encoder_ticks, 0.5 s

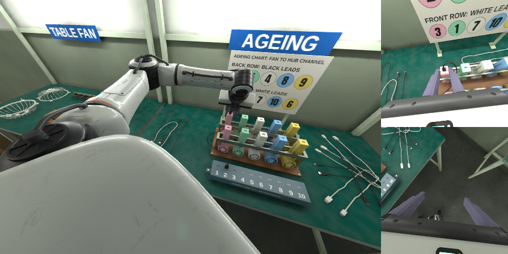R joints 148 74 -129 126 -82 92 -108, 385 -353 283, 24 -11 -97, -42 -91 0, 128. L joints 93 52 -96 97 55 -82 85, 606 359 193, 48 34 -81, 58 -82 0, 28. Torso joints 387. Base. Head 52 42. Camera 121 66 563, 45 59 -67, 79 -61 0
3737,2889,585,3485,1113,3094,823,128,3104,2635,961,3154,2679,1117,3011,28,387,0,0,2048,2644,2527

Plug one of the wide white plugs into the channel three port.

3737,2890,584,3486,1112,3094,823,128,3126,2642,977,3194,2696,1073,3021,28,388,0,0,2048,2644,2527
